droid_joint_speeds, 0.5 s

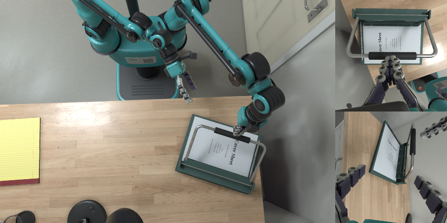R joints -57 -6 113 -40 37 167, 424 248 1063, 76 46 -46, 61 -22 76, 116. L joints 27 23 73 13 80 -36, 585 403 1131, 26 -11 -96, -13 -99 8, 0. Torso joints 9. Camera 665 143 2076, -17 0 -98, 4 100 -1

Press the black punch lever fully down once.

[0.00, 0.00, 0.00, 0.00, 0.00, 0.00, 0.00, -0.01, -0.01, 0.05, -0.01, 0.00, 0.01, 1.00, 0.000]
